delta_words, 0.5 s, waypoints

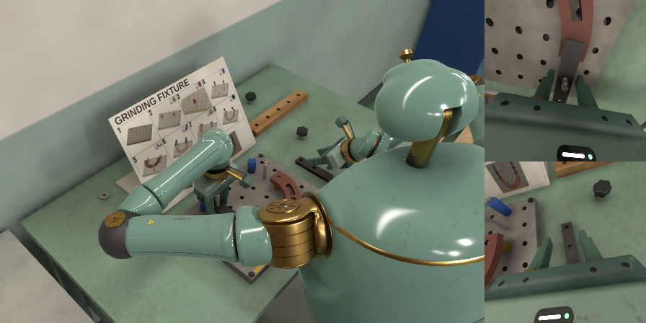R 253 898 953, -56 67 49, 66 0 75, 50. L -36 880 742, 2 100 0, -65 2 -76, 40. Base. Camera 960, 2 70 72, 100 -3 0

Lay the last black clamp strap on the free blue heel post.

R right 2 down 41 away 2 tipaway 0 L left 3 up 47 tipaway 1 cw 4 tipleft 1 B500500500
